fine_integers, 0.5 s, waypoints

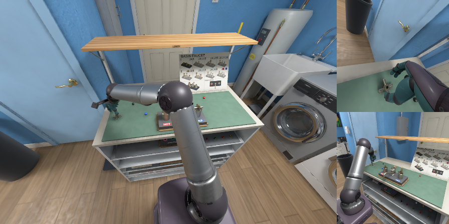R 568 426 57, 0 0 -100, 74 67 0, 52, tips 15 13 124, 24 80 126, 6 80 125, -10 40 66, -21 40 59. Base. Head -7 46. Camera 22 145 579, 69 -9 -72, -13 -99 0
56803,42643,5671,12737,28715,41,5197,1511,1340,12444,2371,8038,12552,599,8036,12545,-992,3980,6592,-2122,3957,5905,0,0,0,-1301,8001

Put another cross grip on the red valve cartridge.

56638,42146,2489,12988,28611,23,5159,1506,1368,12442,2372,8020,12551,596,8031,12549,-997,3971,6587,-2175,3957,5840,6,-14,0,-1299,8001
